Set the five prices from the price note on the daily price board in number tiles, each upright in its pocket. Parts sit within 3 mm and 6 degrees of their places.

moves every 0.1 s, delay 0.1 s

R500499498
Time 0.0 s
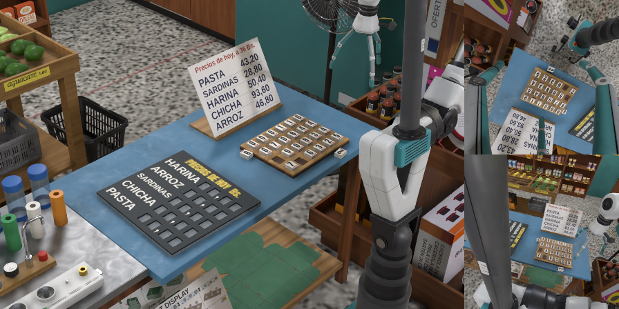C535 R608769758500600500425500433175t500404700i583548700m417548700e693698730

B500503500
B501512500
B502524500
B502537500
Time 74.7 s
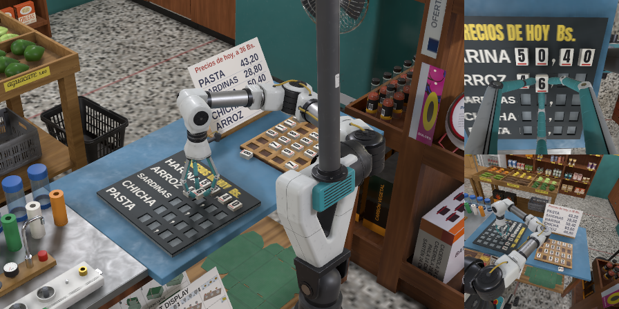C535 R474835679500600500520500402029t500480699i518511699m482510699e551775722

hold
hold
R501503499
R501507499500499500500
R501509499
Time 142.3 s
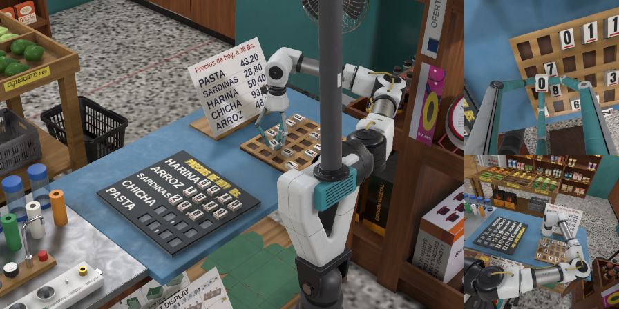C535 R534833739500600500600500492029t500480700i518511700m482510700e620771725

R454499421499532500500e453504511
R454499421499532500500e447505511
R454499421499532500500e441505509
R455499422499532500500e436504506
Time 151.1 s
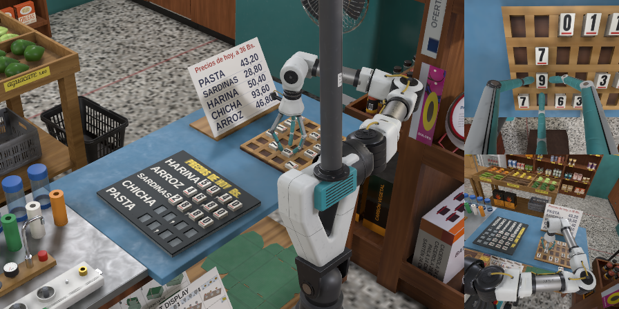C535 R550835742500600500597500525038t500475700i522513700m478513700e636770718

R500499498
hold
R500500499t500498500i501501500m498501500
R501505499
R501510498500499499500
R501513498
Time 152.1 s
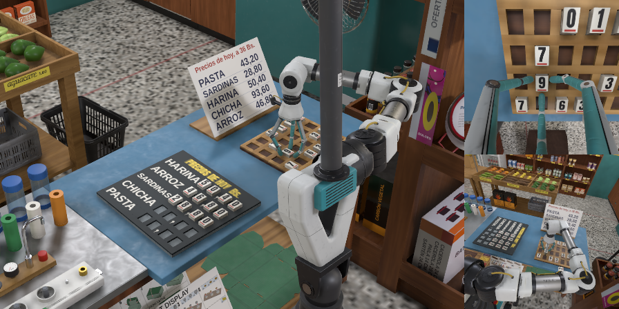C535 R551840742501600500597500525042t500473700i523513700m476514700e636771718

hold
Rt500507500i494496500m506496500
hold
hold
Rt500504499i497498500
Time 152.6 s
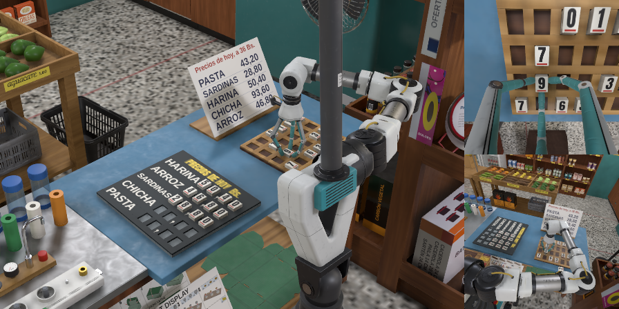C535 R551840742500600500597500525031t500478700i519511700m481511700e636771718

R500499499t500505498i495497499m502499499
Rt500507497i493496498m503498499
Rt500508497i492494497m505497498
Ri492492496
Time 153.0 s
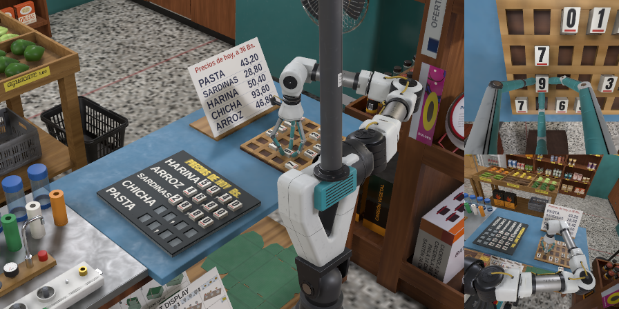C535 R551840742500600500597500525029t500480699i518512700m482511700e636771718

Rt500507499i491490496m506496498
hold
hold
hold
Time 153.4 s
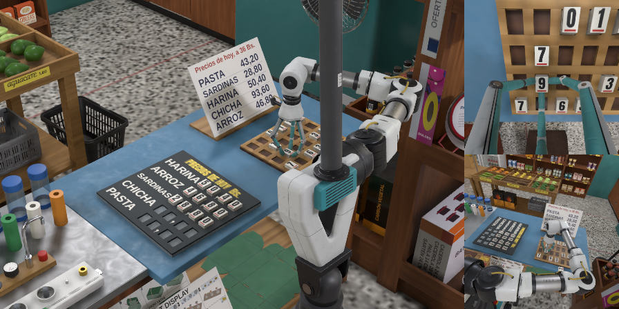C535 R551841742501600500597500525029t500480700i518511700m482510699e636771718

R500492498
R499485498
R495480495500502501500
R489479491500505501500
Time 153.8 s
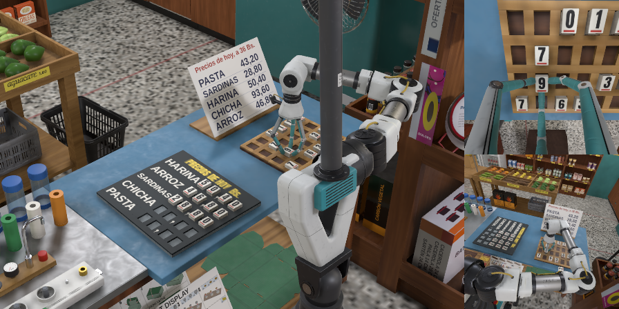C535 R550837742500600500597500525029t500480700i518511700m482510699e636771718

R479483483500509500500
R467486475500514500500
R452491465500521500500e460500517
R440495456500526500500
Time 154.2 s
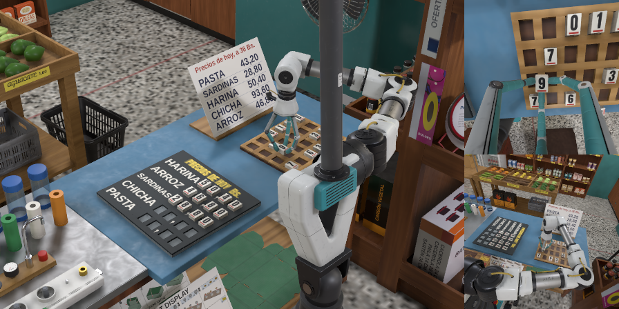C535 R542833736500600500599500512029t500480700i518511700m482510699e629771722

R432497450500530500500
R429498448500531500500
R428498447500532500500
R428499446500532500500e423503510
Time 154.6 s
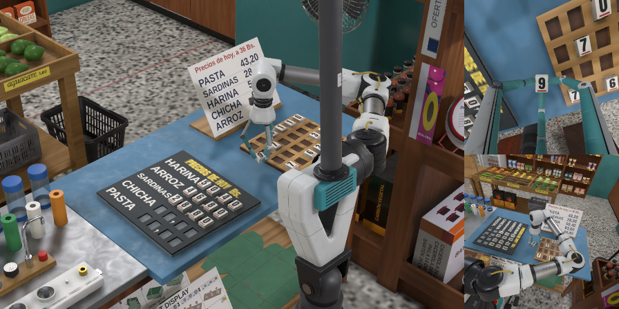C535 R520833721500600500598500479029t500480700i518511700m482510699e607772728

R428499446500532500500
R429499446500532500500
R429499446500532501500
R429499446500532501500
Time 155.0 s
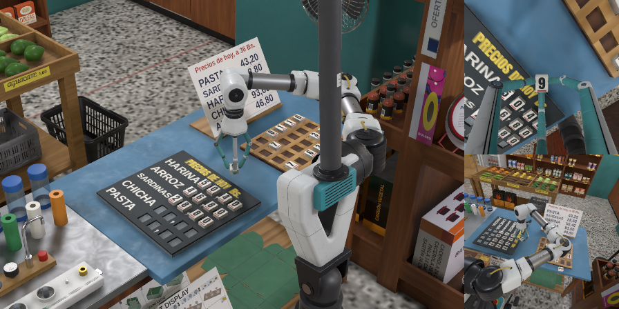C535 R497833704501600500585499447029t500480700i518511700m482510699e580772729

R428499447500532501500
R428498447500532501500
R428498447500532501500
R429499447500532501500
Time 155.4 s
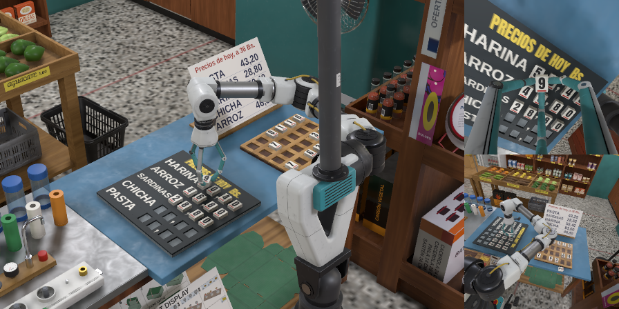C535 R474833688500600499562499421029t500480700i518511700m482510699e554773723

R432499449500530500500
R437500452501528500500
R446501458501524501500
R456503465501520501500
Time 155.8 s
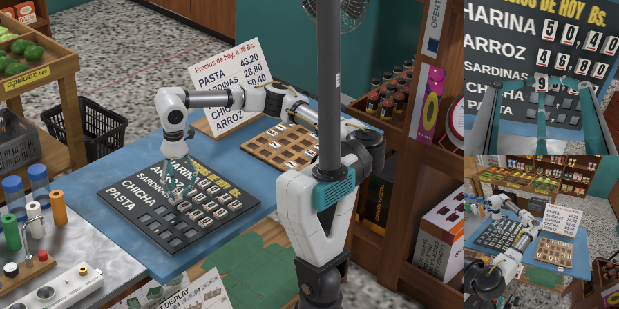C535 R453833674501600500534499406029t500480700i518511700m482510699e533772711

R469506475500515501500
R479507484500510501500
R489506491
hold
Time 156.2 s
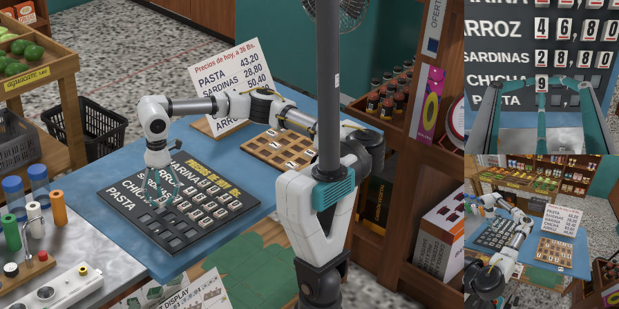C535 R445835668501600500521500402029t500480700i518511700m482510699e525773704

hold
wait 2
R500499499
hold
hold
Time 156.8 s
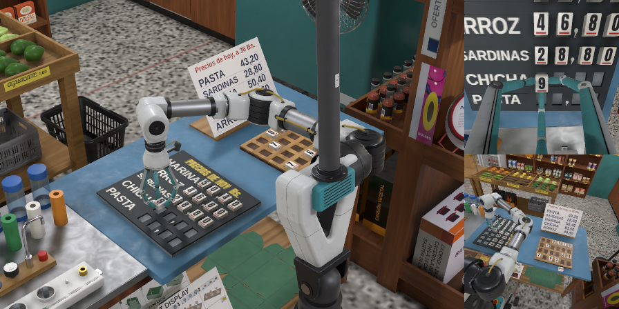C535 R444836667500600500521500402029t500480700i518511700m482510699e525773704

hold
R500500499
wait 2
R500503499
R500507500500501500500
R500509500
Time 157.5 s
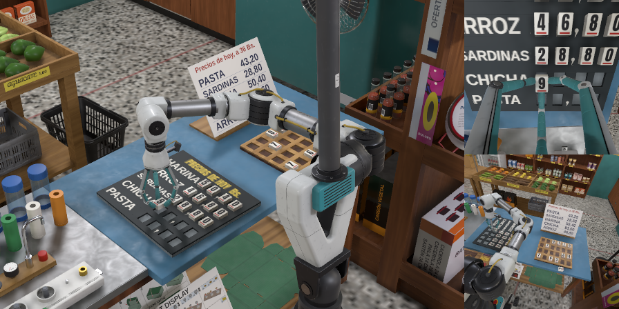C535 R444836667500600500521500402029t500480700i518511700m482510699e525774704

R500508500
R500507499
R500506498
R500506498
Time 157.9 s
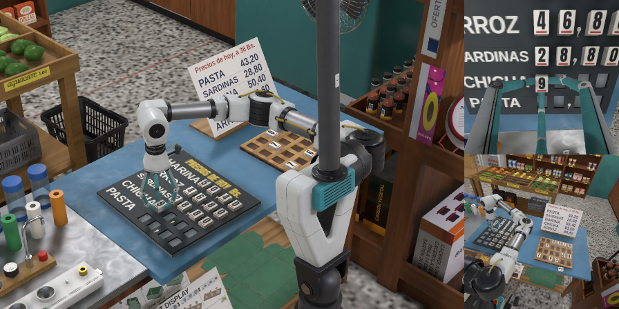C535 R444839668500600499520499402029t500480700i518511700m482510699e525775704

R500505499
hold
R500501499
hold
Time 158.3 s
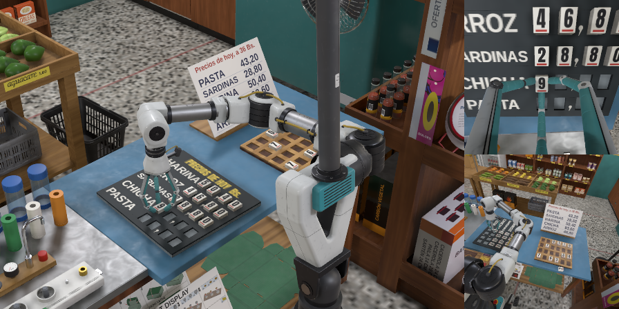C535 R444841668500600499520500402029t500480700i518511699m482510699e525776704

hold
Rt500501500i499499500m501500500
Rt500500501i500500501m500500501
Rt500499500i501500500m499500500
R500500499t500498500i501500500m499501500
R500499499t500498499i502501499m498501499
R500498499t500497500i503501500m497502500
R500492499t500495500i505502500m496502500
R501486499i503501500
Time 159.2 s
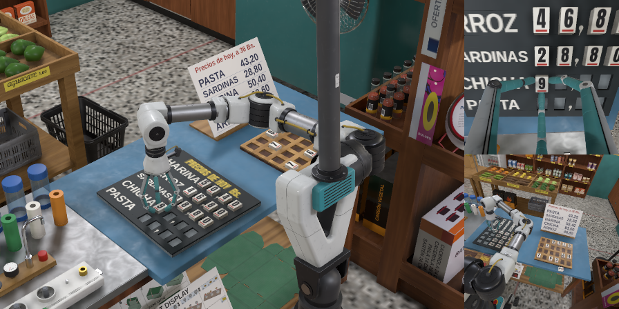C535 R444841668500600500520500402036t500476700i521513699m479512700e525776704

R505482501501498500500t500498500
R511482505500496500500
R522484512500492500500
R534488520500488500500
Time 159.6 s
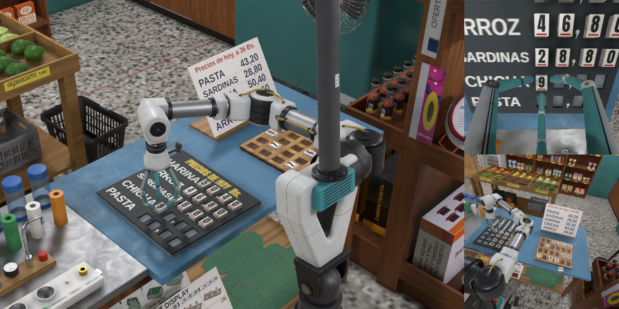C535 R446836669500600500522500403042t500473700i524514699m477513700e527773707

R549492529500483500500
R562495537500479500500
R571498543500476499500
R575499544500474499500
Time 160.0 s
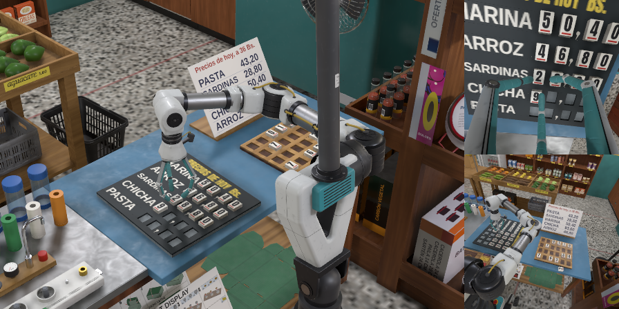C535 R461833678499600500540500408042t500473700i524514699m477513700e544773718

R576499544500474499500
R575499544500474499500
R575499544500474499500
R575499544500474499500
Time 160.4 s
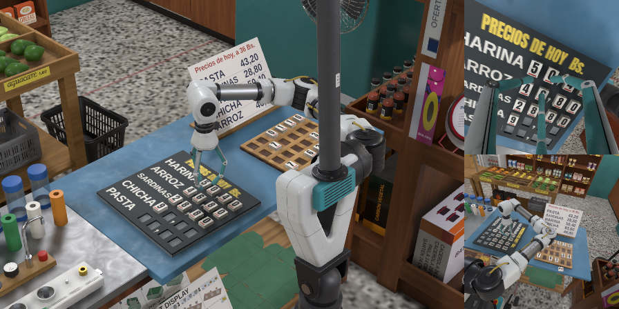C535 R485833693499600500564501423042t500473700i524514699m477513700e570774728

R575499544500474499500
R575499545501474499500e589495504
R575499545501474499500
R575498545501474499500
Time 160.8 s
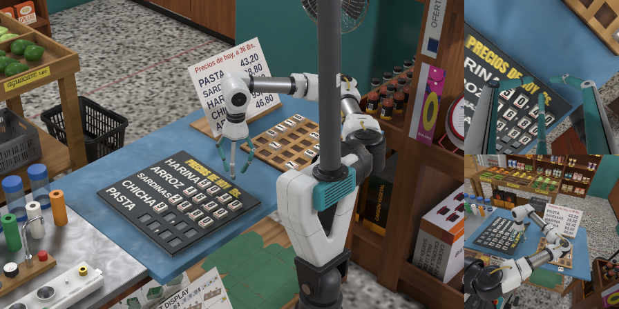C535 R509833707499600500583501444042t500473700i524514699m477513700e598773730

R575498544500474499500
R575498544500473499500
R575499544500473499500
R575499545500473499500
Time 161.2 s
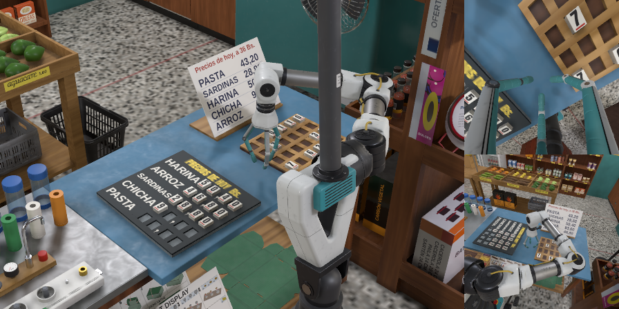C535 R533833721499600500595501470042t500473700i524514699m477513700e624772724

R575499545500474499500
R575498544500474499500
R572498542501475499500
R567499539501476500500
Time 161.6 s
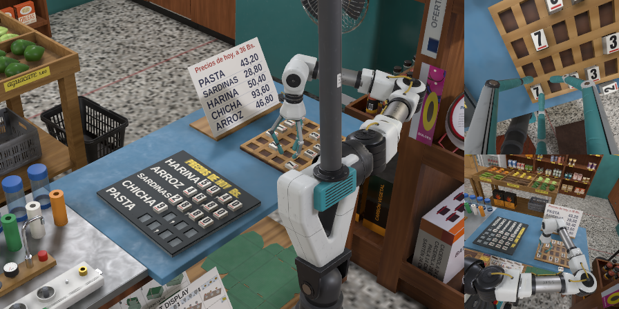C535 R554833734500600499600500494042t500473700i524514699m477513700e640770716

R558501534501480500500
R547503528500483500500
R534504520501488499500
R522506513501492499500
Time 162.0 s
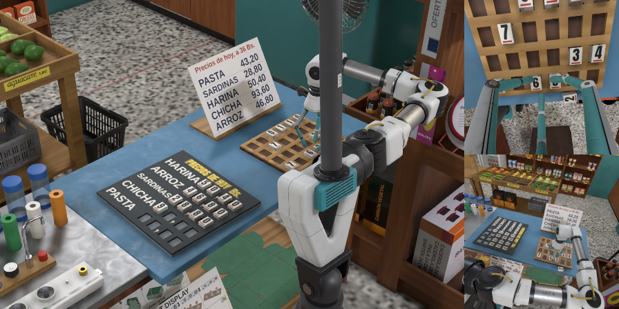C535 R575834746500600499598501520042t500473700i524514699m477513700e655767705

R512504506
hold
R502500499500499500500
hold
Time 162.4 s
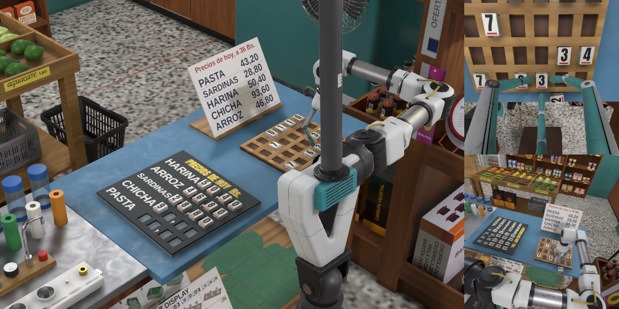C535 R579836749500600500597500525042t500473700i524514699m477513700e656767704

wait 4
R499498499
hold
hold
R499503498
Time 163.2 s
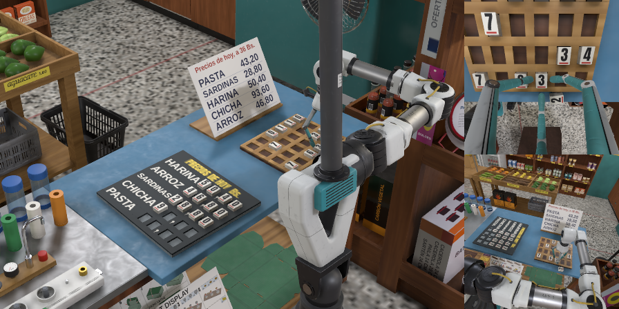C535 R579836749500600500597500525042t500473700i524514699m477513700e656767704

R499508498
R499512497
R499511498
R499507498
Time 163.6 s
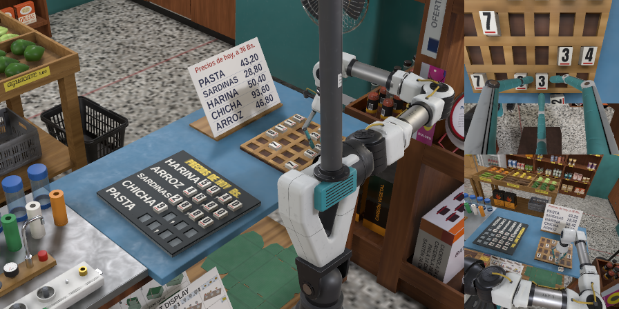C535 R579838749500600500597500525042t500473700i524514699m477513700e656767704

hold
hold
R500499499
hold
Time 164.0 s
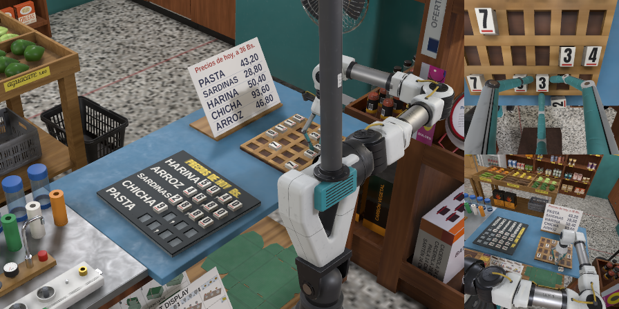C535 R579840749500600500597500525042t500473700i524514699m477513700e656768704

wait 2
Rt500508500i494496500m506497500
hold
Rt500505500i495497500
Rt500503500i496498500m502498500
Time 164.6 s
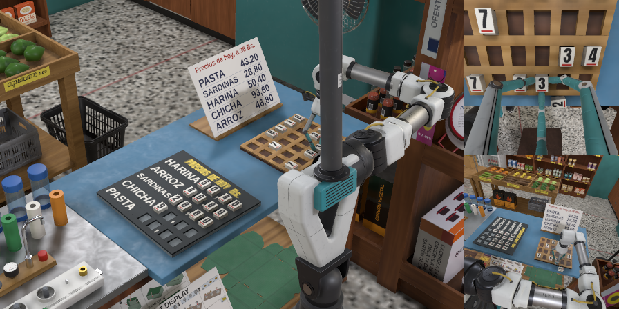C535 R579840749500600500597500525031t500478700i520511700m481511700e656768704

Rt500504499i493497499m504497499
Rt500505498i491495498m505496499
Rt500506497i490494497m507496498
Rt500507497i490492497m508496498
Rt500508498i489491496m509496497
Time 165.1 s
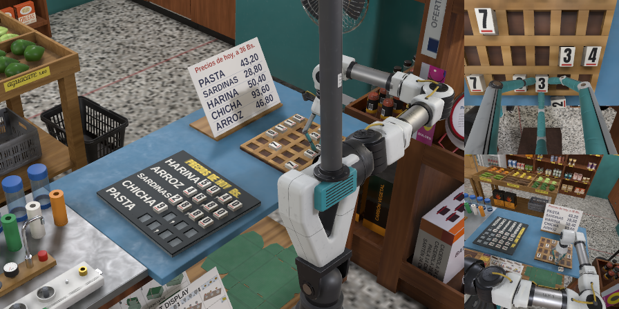C535 R579840749500600500597500525029t500479699i518511700m481510700e656768704

hold
hold
R500492498
R499486498
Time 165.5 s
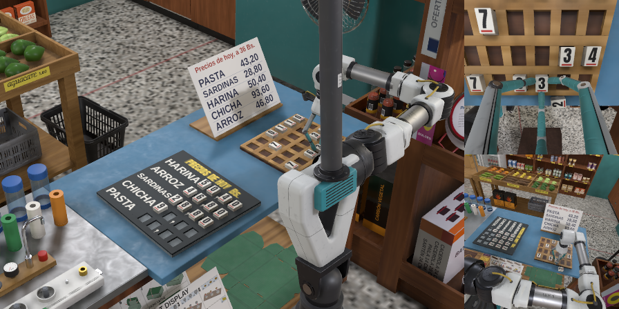C535 R579840749500600500597500525029t500479699i518511700m482510700e656768704

R495481495500502500500
R490480491500504500500
R479483484500508500500
R468487476500512500500
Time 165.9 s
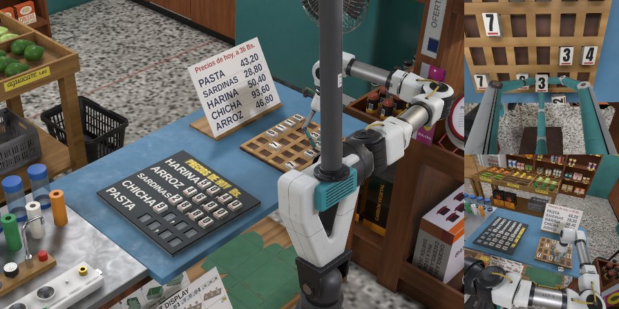C535 R577835748500600500597500523029t500479699i518511700m482510700e655767705

R453492465500517500500e476503520
R441495457500521500500e465504526
R433497451500524500500e457504530
R430498448500525500500
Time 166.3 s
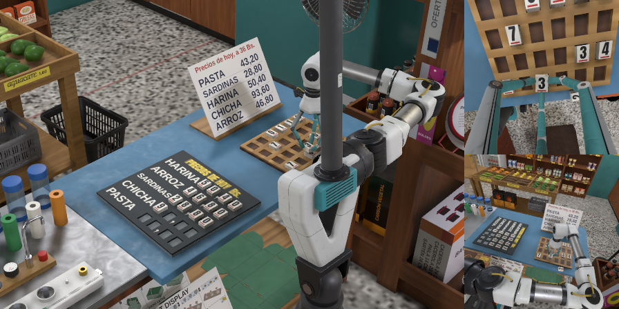C535 R562833738500600500600500505029t500479699i518511700m482510700e645769713

R430498447500526500500
R430498447500526500500
R430499447500527500500
R429499447500527501500e426506524
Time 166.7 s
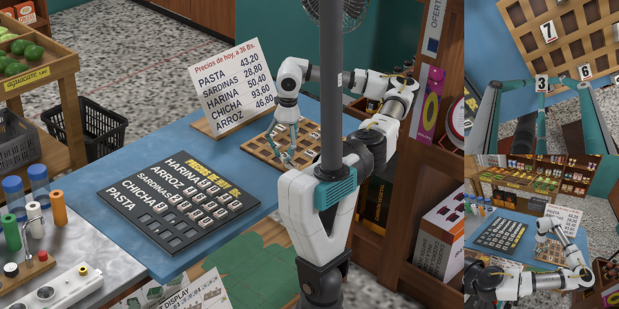C535 R540833722500600500597500477029t500479699i518511700m482510700e625771724

R429499447500527501500e422504520
R430498447500526501500e418502514
R430498447499526500500e416503509
R430498447499526500500
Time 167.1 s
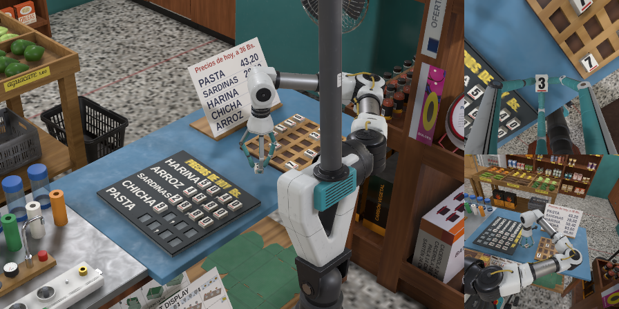C535 R518833706500600500587500450029t500479699i518511700m482510700e598772730

R430499447500527500500
R430499447500527501500
R430499447500526501500
R430499447500526501500
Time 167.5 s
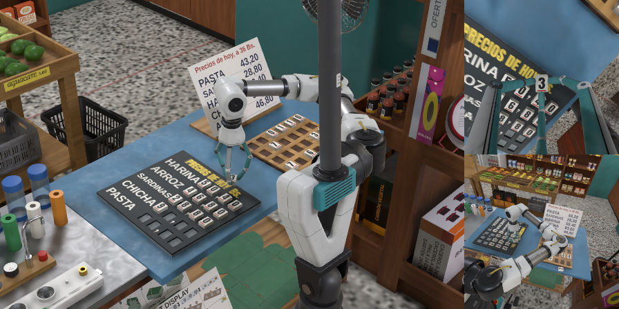C535 R495833690501600500569499427029t500479699i518511700m482510700e570773728

R430499447500526501500
R430499447500526501500
R433499449500525501500
R437499452500523501500
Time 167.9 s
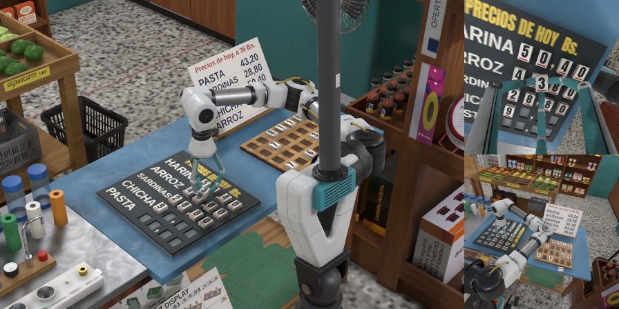C535 R473833674501600499546499411029t500479699i518511700m482510700e544773718

R446501459501520501500
R456503467501517501500
R469506476500512501500
R480508484500508501500
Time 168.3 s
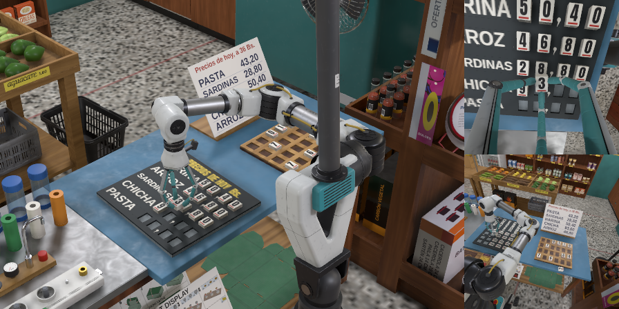C535 R456833662501600500525500403029t500479699i518511700m482510700e529773708

R490506491
hold
hold
hold
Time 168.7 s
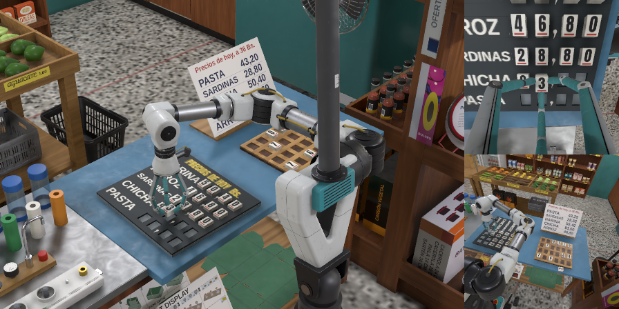C535 R452835659500600500520500402029t500479699i518511700m482510700e527773706

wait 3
R500500499
hold
hold
R500504498
R500507498500501500500
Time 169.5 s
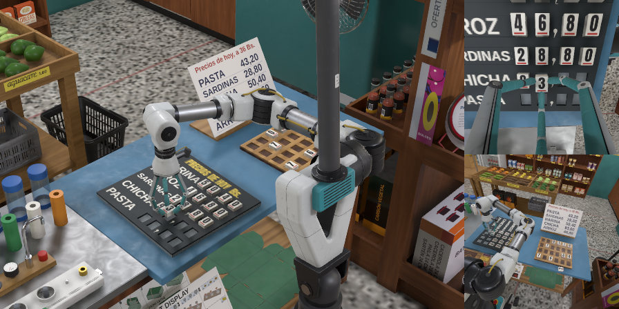C535 R452836659500600500520500402029t500479699i518511700m482510700e527774706

R500509498
R500508498
R500507498
R500506498
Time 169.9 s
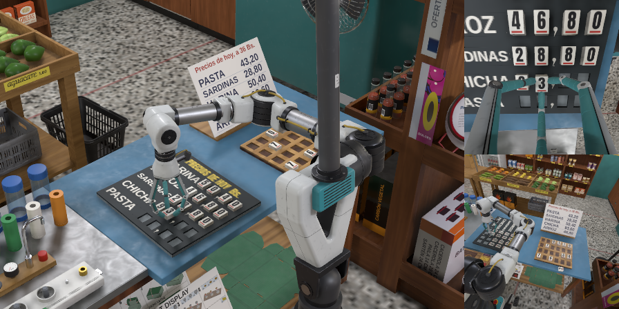C535 R452839659500600499520500402029t500479699i518511700m482510700e527775706

R500505499
R500504499
R500503499
hold
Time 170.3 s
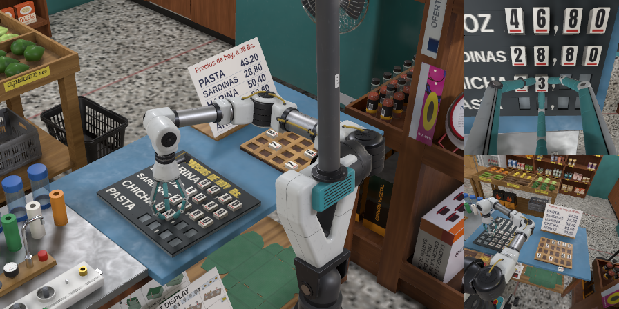C535 R452840659500600499520500402029t500479699i518511700m482510700e527776706

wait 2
Rt500501500i499500500m501500500
Rt500499500i500500501m500500501
Ri501500500m499500500
Rt500499500i501500500m499501500
Rt500498500i502501500m498501499
Rt500497500i503501500m498501500
Ri504501500m498501500
Rt500499500i504502500
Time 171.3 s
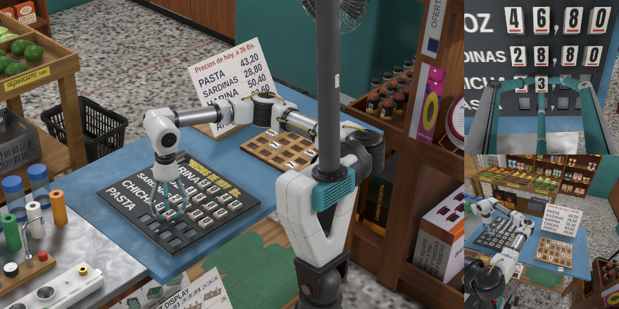C535 R452841659500600499520499402036t500475699i521512699m479511700e527776706

Ri504502501
R500499499t500501500m498501500
R500498499
hold
R500494498
R500489498m501500500
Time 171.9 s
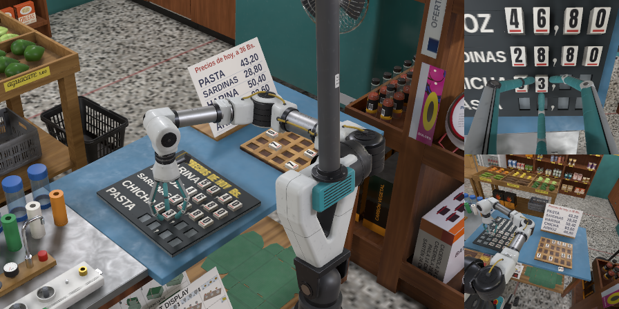C535 R452840659500600499520499402039t500476699i523514700m478512700e527776706

R503484500501499500500t500499500
R507482503501497500500i499499499
R516484510501494500500
R526487518500490500500
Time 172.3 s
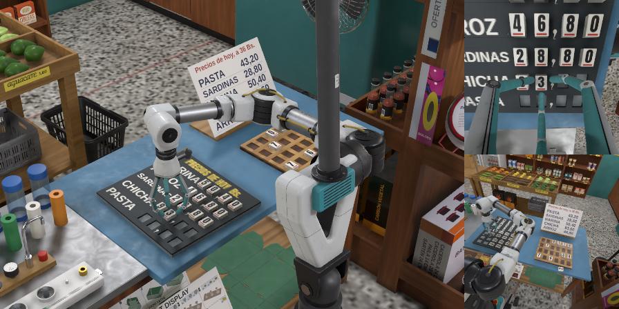C535 R454835660500600500522500402038t500475699i523513700m478512700e528774707

R540491528500484499500i499500500
R554494537500479499500
R564496544500475499500
R570498548500472500500
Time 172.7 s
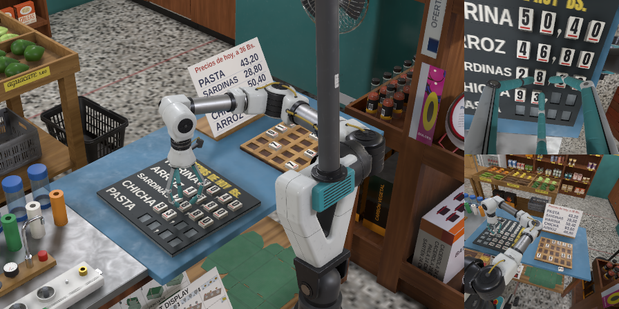C535 R468833670500600500541500409038t500475699i522513699m478512700e543773718

R572499549500471499500
R573499549500471499500
R573499548500471499500
R572499548500471499500
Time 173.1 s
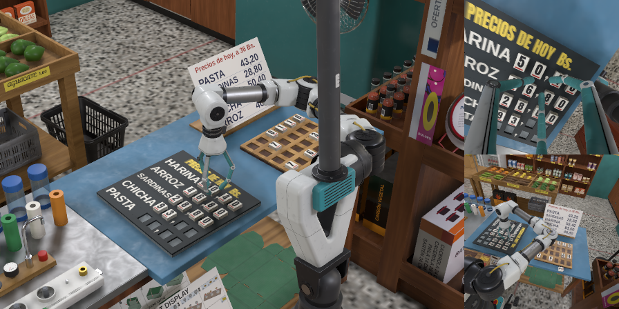C535 R491833686499600500567500426037t500475699i522513699m478512700e569774728

R572499548500471499500
R572499549500471499500e591495503
R572499549501471499500
R572499549501471499500
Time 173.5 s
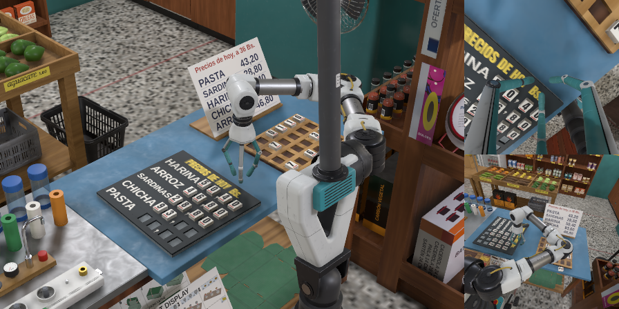C535 R514833702499600500587500451037t500475699i522513699m478512700e598773730

R572499549501471499500
R572499549500471499500
R572499549500471499500
R572498549500471499500
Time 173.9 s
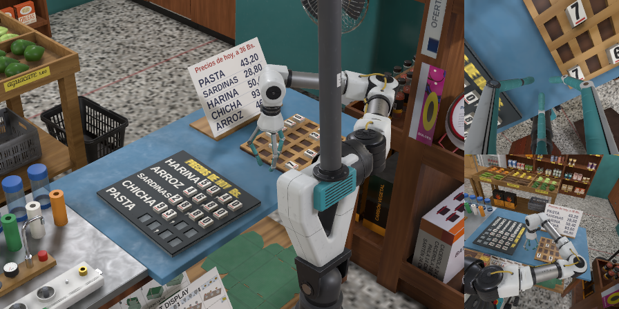C535 R537833718500600500598500480037t500475699i522513699m478512700e625771723

R570498547500472500500
R567498545500473500500
R560499540501476500500
R551501534501480499500
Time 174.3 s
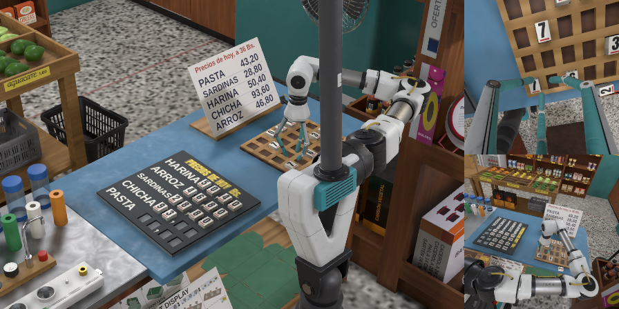C535 R559833733499600499600501509037t500475699i522513699m478512700e645769713

R539504526501484499500
R527505518501489499500
R516505510501493500500
hold
